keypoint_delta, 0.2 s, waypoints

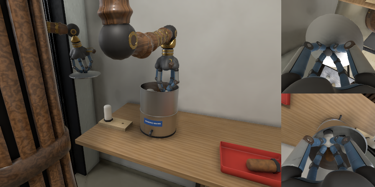R 139 245 839, 0 100 0, -71 0 70, 24, tips 0 -22 178, 22 0 179, 0 22 179, -21 0 178. L -414 198 1173, 6 94 32, 61 23 -76, 27, tips 0 24 176, 23 0 176, 0 -23 176, -24 0 176. Camera 518, 0 31 95, 100 0 0

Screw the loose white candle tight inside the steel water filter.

R500506500483500493517500505t500500501i499501500m499500500r499500501 L500499500492498512509504490t501478486i463495473m504536475r537500473
